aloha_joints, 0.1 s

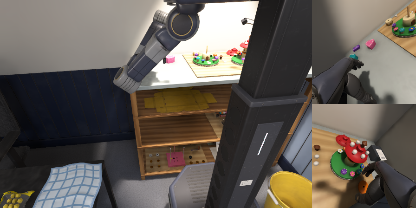R joints 71 94 -100 126 51 -87 104, 406 -314 968, 0 1 -100, 71 -70 0, 59, tips 15 10 124, 23 84 126, 6 85 125, -10 41 66, -22 39 59. L joints 71 46 -73 130 36 -98 32, 407 233 975, 0 0 -100, -100 0 0, 96, tips 15 12 123, 21 -106 124, 4 -106 125, -13 -107 122, -28 -104 102. Torso joints 584. Base. Camera -532 367 1303, 83 -8 -55, -11 -99 -3
[1.239, 0.802, -1.273, 2.273, 0.633, -1.703, 0.563, 1.00, 0.015, 0.012, 0.123, 0.021, -0.106, 0.124, 0.004, -0.106, 0.125, -0.013, -0.107, 0.122, -0.028, -0.104, 0.102, 1.237, 1.645, -1.743, 2.197, 0.895, -1.518, 1.816, 0.62, 0.015, 0.010, 0.124, 0.023, 0.084, 0.126, 0.006, 0.085, 0.125, -0.010, 0.041, 0.066, -0.022, 0.039, 0.059, 0.584, 0.000, 0.000, 0.000]

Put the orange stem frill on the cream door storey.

[1.237, 0.803, -1.270, 2.272, 0.634, -1.705, 0.564, 1.00, 0.015, 0.012, 0.123, 0.021, -0.106, 0.124, 0.004, -0.106, 0.125, -0.013, -0.107, 0.122, -0.028, -0.104, 0.102, 1.288, 1.613, -1.803, 2.167, 0.854, -1.547, 1.897, 0.62, 0.015, 0.009, 0.124, 0.023, 0.084, 0.126, 0.006, 0.085, 0.125, -0.010, 0.041, 0.066, -0.022, 0.039, 0.059, 0.584, 0.000, 0.000, 0.000]
